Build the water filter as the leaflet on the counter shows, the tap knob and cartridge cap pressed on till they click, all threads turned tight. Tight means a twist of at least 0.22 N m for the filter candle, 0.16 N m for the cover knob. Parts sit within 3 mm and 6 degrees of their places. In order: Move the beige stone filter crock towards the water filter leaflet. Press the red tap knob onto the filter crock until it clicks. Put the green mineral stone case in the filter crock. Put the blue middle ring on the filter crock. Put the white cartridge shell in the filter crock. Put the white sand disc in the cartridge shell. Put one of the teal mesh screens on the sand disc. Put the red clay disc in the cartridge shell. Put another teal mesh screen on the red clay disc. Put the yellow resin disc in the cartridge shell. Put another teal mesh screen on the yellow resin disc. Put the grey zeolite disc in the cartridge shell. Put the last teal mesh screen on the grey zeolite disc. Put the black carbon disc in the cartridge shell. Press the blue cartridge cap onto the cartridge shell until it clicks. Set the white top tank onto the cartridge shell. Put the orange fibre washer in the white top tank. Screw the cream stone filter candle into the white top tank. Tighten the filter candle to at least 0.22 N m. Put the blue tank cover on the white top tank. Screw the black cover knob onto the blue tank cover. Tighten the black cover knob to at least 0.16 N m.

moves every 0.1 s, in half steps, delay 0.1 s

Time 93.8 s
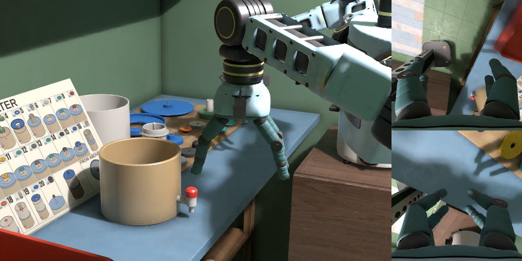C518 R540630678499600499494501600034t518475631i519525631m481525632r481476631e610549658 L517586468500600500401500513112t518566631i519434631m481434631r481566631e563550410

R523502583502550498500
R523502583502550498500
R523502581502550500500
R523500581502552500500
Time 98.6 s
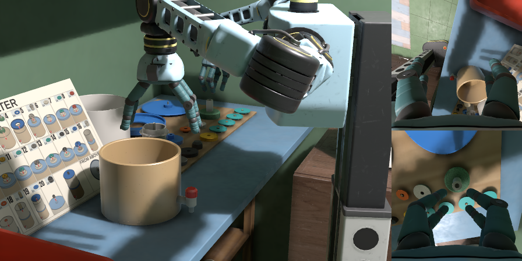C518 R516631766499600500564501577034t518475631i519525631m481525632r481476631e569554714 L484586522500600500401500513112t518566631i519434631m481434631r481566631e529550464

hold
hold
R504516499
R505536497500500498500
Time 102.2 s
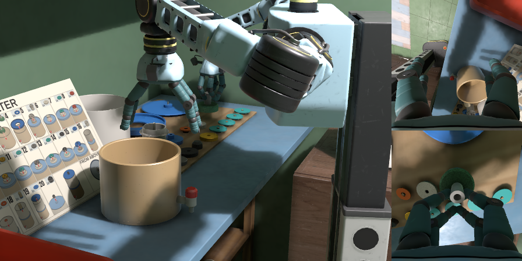C518 R514636755500600501564499577017t518485631i519518631m481505630r481495630e572551713 L483586522500600500401500513112t518566631i519434631m481434631r481566631e529550464

R465466353e527480490
R465466353
R465466351
R465468351
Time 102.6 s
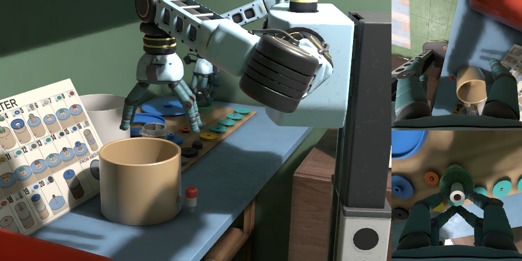C518 R508630732500600501564499577017t518485631i519518631m481505630r481495630e577547711 L483586522500600500401500513112t518566631i519434631m481434631r481566631e529550464

R465468351
R465468353
R465468353
R465468353
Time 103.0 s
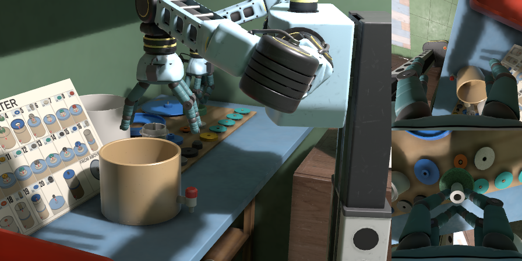C518 R503625709500600501564499577017t518485631i519518631m481505630r481495630e575547712 L483586522500600500401500513112t518566631i519434631m481434631r481566631e529550464

R465468353
R467466353
R465466353
R467468353
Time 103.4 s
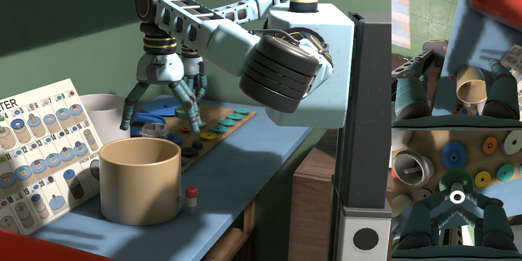C518 R497620686500600501564499577017t518485631i519518631m481505630r481495630e567553714 L483586522500600500401500513112t518566631i519434631m481434631r481566631e529550464

R465468353
R467468355e358588475
R465466355
R467466355
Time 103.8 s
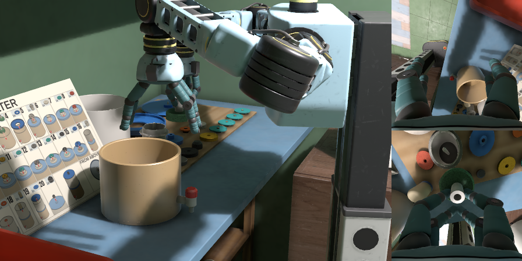C518 R491616662500600501564499577017t518485631i519518631m481505630r481495630e547568714 L483586522500600500401500513112t518566631i519434631m481434631r481566631e529550464

R467466353e347534425
R467468353e354498419
R467468353e365466415
R467472355e377444407
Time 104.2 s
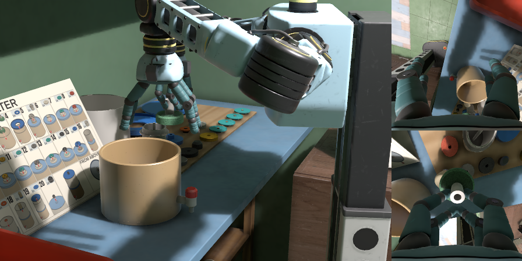C518 R485610639500600500564500577017t518485631i519518631m481505630r481495630e522575703 L483586522500600500401500513112t518566631i519434631m481434631r481566631e529550464

R467474355e390430398
R467478355e403440391
R467482355
R467486355
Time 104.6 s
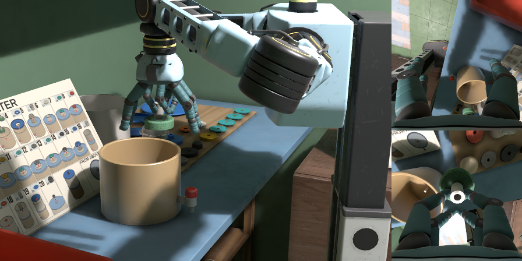C518 R480606616501600501564499577017t518485631i519518631m481505630r481495630e503566686 L483586522500600500401500513112t518566631i519434631m481434631r481566631e529550464

R467488355
R468492366
R473496381
R480498414
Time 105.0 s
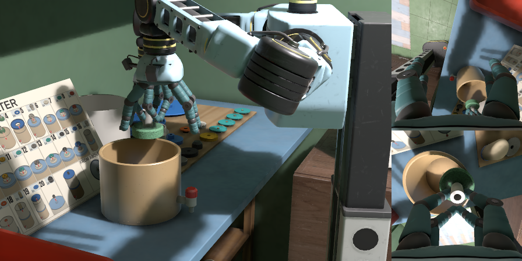C518 R474605593501600501564498577017t518485631i519518631m481505630r481495630e493563665 L483586522500600500401500513112t518566631i519434631m481434631r481566631e529550464

R488498444
R494498472
R497500487
hold
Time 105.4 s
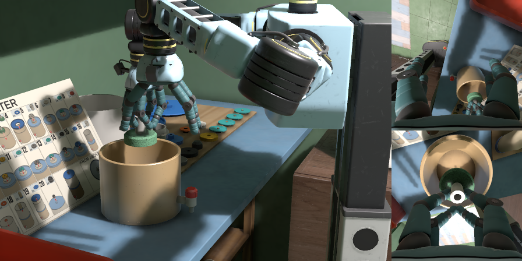C518 R471604581501600501564499577017t518485631i519518631m481505630r481495630e490562653 L483586522500600500401500513112t518566631i519434631m481434631r481566631e529550464

hold
R502498500
hold
hold
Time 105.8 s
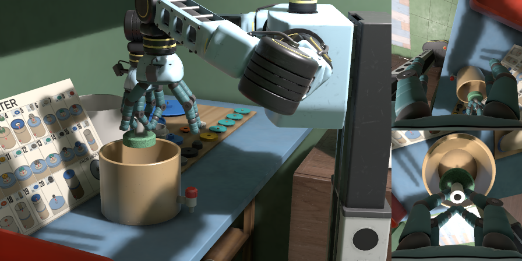C518 R471605580500600500564500577017t518485631i519518631m481505630r481495630e490562653 L483586522500600500401500513112t518566631i519434631m481434631r481566631e529550464

hold
hold
R503498505
R503498507
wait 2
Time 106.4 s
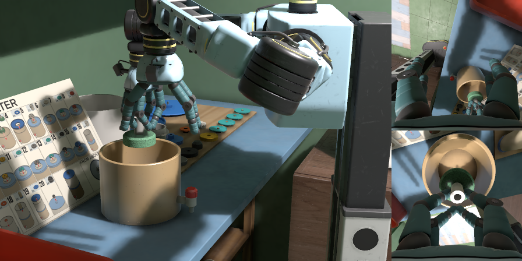C518 R471605580500600500564500577017t518485631i519518631m481505630r481495630e490562653 L483586522500600500401500513112t518566631i519434631m481434631r481566631e529550464

hold
hold
R503526505
R505556507
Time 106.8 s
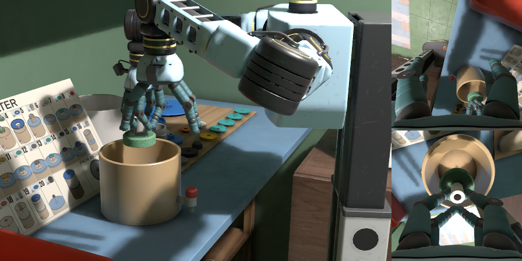C518 R471605580500600500564500577017t518485631i519518631m481505630r481495630e490562653 L483586522500600500401500513112t518566631i519434631m481434631r481566631e529550464

R504586509
R504602509500500502500
R504608509t500514495i500476489
R505608507
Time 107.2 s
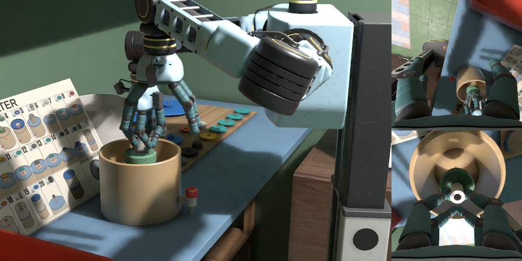C518 R471618581500600500564500577017t518485631i519518631m481505630r481495630e491567655 L483586522500600500401500513112t518566631i519434631m481434631r481566631e529550464

R503594505
R503578503
R504558501
R504542501
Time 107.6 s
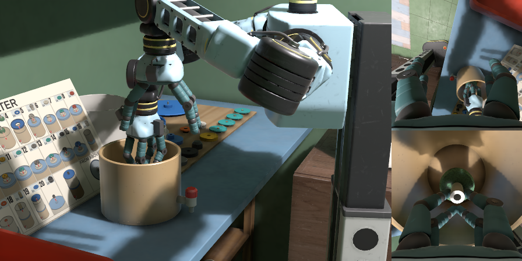C518 R471634582500600500564500577017t518484631i519517631m481505630r481495630e492574655 L483586522500600500401500513112t518566631i519434631m481434631r481566631e529550464

R502524502
hold
hold
hold
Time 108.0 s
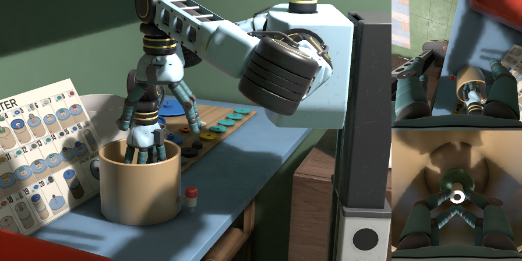C518 R471638582500600500564500577017t518484631i519517631m481505630r481495630e492577655 L483586522500600500401500513112t518566631i519434631m481434631r481566631e529550464

hold
R504514501
R504530501
R504538501
R502536502t500511496i500482492m500485492r500514492
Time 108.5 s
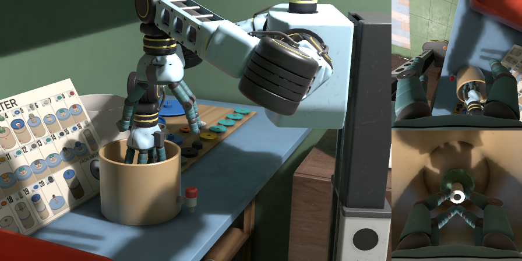C518 R471640582500600500564500577017t518484631i519517631m481505630r481495630e493577655 L483586522500600500401500513112t518566631i519434631m481434631r481566631e529550464

R502524502500500500500t500504499i500494498m500495498r500505498
Rt500499500i500501500m500501500r500499500
Rt500497500i500503500m500503500r500497500
R503502503t500495500i500505500m500505500r500495500
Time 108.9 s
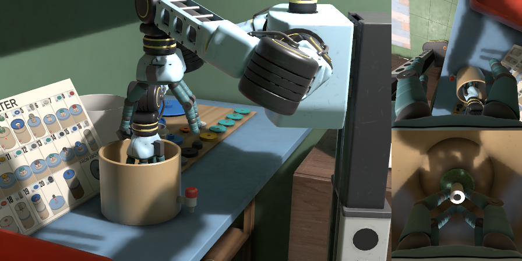C518 R471645581500600500564500577019t518484631i519519631m481506630r481494630e493579654 L483586522500600500401500513112t518566631i519434631m481434631r481566631e529550464

Rt500488499i500513499m500518500r500483500
Rt500490500i500510500r500483501
Rt500495500i500503500
Rm500507500
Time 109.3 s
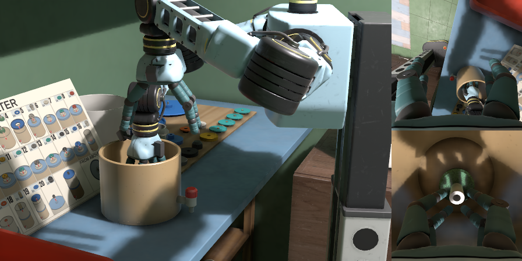C518 R471645582500600500564500577038t518473631i519528631m481519631r481482631e493580654 L483586522500600500401500513112t518566631i519434631m481434631r481566631e529550464

Rt500502500
Rr500498500
hold
hold
R502472500
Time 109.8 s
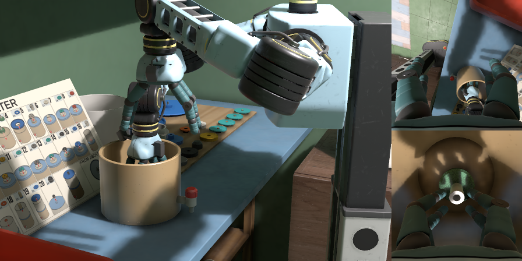C518 R471645582500600500564500577036t518474631i519526631m481525631r481474631e493580654 L483586522500600500401500513112t518566631i519434631m481434631r481566631e529550464

R502444500
R502412502
R503394507t500494500i500506500m500507500r500494500
R503384521500502500500t500482500i500518500m500519500r500482500
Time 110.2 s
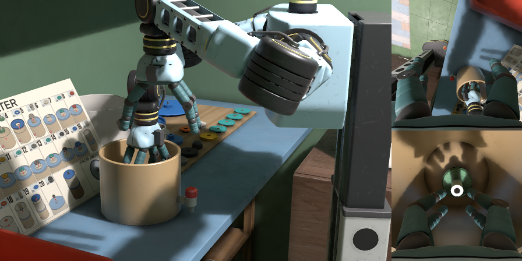C518 R471636582499600500564500577036t518474631i519526631m481525631r481474631e493577655 L483586522500600500401500513112t518566631i519434631m481434631r481566631e529550464

R505386544500504498500t500477500i500523500m500524500r500477500
R505402579500508498500
R507424608500512498500
R507452633500514498500r500495500
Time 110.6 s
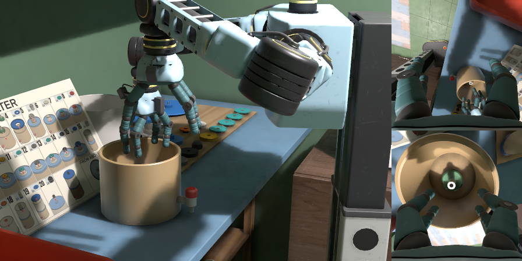C518 R471619589499600499566501575079t518452631i519547631m481547631r481453631e492569661 L483586522500600501401500513112t518566631i519434631m481434631r481566631e529550464

R509476643502516498500m500502500
R510492650502516498500
R510504650502518498500
R510512650502518498500
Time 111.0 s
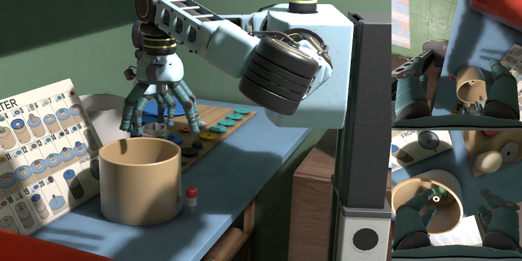C518 R472615611499600499572501569083t518450631i519549631m481550631r481450631e499567680 L483586522500600501401500513112t518566631i519434631m481434631r481566631e530550464

R510518650500518498500
R512522650500516498500
R512524650500516498500
R510526650502516498500
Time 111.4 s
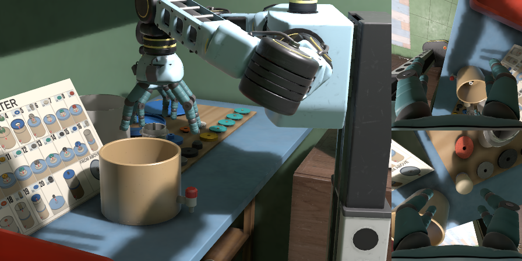C518 R473617635499600499578501562083t518450631i519549631m481550631r481450631e513567697 L483586522500600501401500513112t518566631i519434631m481434631r481566631e530550464

R510526650502516498500
R510526648502516500500
R510526648502516500500
R510524648502516500500
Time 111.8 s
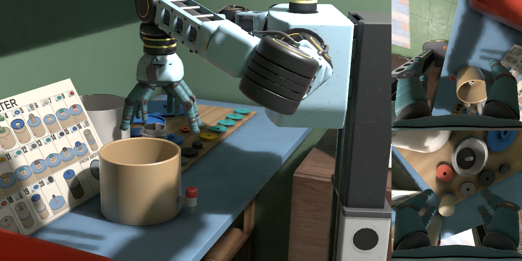C518 R474622659500600499584501555083t518450631i519549631m481550631r481450631e530567708 L483586522500600501401500513112t518566631i519434631m481434631r481566631e530550464

R510524648502516498500
R509526645502516500500
R509528645502518500500
R503530644502518500500
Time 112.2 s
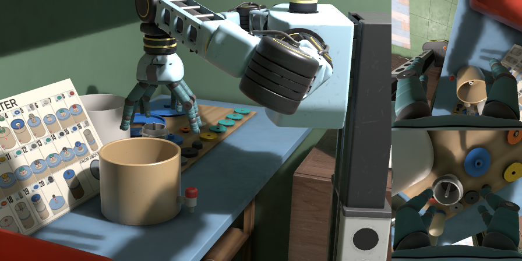C518 R475626682500600499588500547083t518450631i519549631m481550631r481450631e543565713 L483586522500600500401500513112t518566631i519434631m481434631r481566631e529550464

R497530645502516500500
R487532643502516500500
R479532641502516500500
R473534640502516500500e470506495
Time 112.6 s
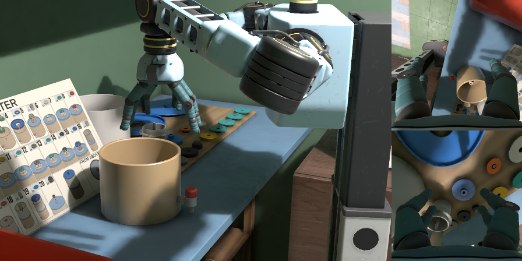C518 R474631705500600499592500539083t518450631i519549631m481550631r481450631e549565714 L483586522500600500401500513112t518566631i519434631m481434631r481566631e529550464

R469532639502516500500
R469530632504514501500
R472528619504514501500
R478520591503510503500
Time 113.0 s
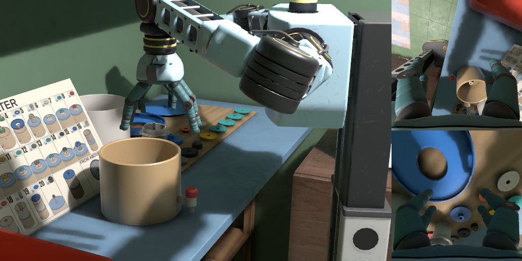C518 R469636728501600499595499531083t518450631i519549631m481550631r481450631e543566713 L483586522500600500401500513112t518566631i519434631m481434631r481566631e529550464

R484514562503508503500
R490506535
R494502517
hold
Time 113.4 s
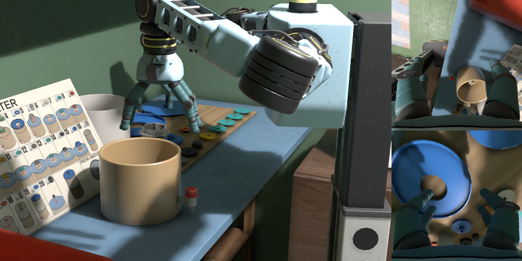C518 R466639738500600499596500527083t518450631i519549631m481550631r481450631e536569711 L483586522500600500401500513112t518566631i519434631m481434631r481566631e530550464

hold
hold
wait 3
R501498496
R501498494
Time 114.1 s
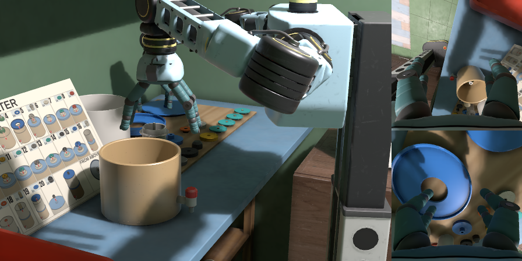C518 R466639739500600500596500527083t518450631i519549631m481550631r481450631e536569710 L483586522500600500401500513112t518566631i519434631m481434631r481566631e529550464

hold
hold
hold
R504518499
R504540499
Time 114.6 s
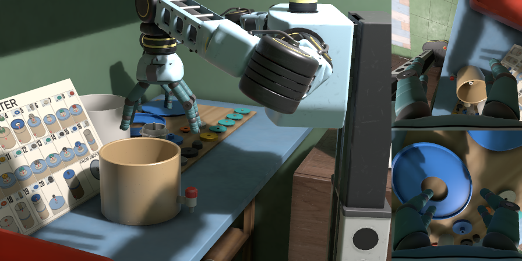C518 R466639738500600500596500527083t518450631i519549631m481550631r481450631e536569710 L483586522500600500401500513112t518566631i519434631m481434631r481566631e529550464

R506564499
R504574499
R504568499500500500500
R502552498
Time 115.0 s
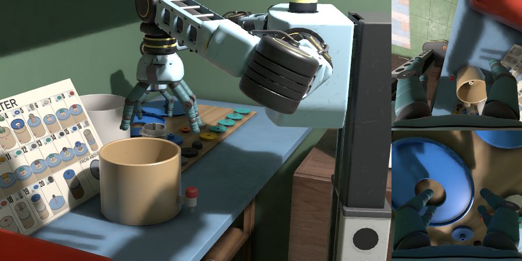C518 R466647738500600500596500527083t518450631i519549631m481550631r481450631e534572709 L483586522500600500401500513112t518566631i519434631m481434631r481566631e529550464

R504530499
hold
R502504498
R502500498t500505500i500495500m500494500r500504500
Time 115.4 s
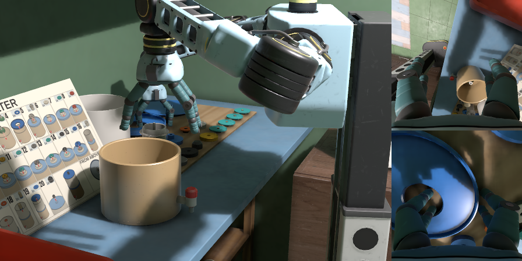C518 R466654738500600500596500526083t518450631i519549631m481550631r481450631e532574708 L483586522500600500401500513112t518566631i519434631m481434631r481566631e529550464

hold
Ri500495500r500504500
Rt500505500i500495500m500495500r500504500
Rt500505500i500495500m500495500r500505500
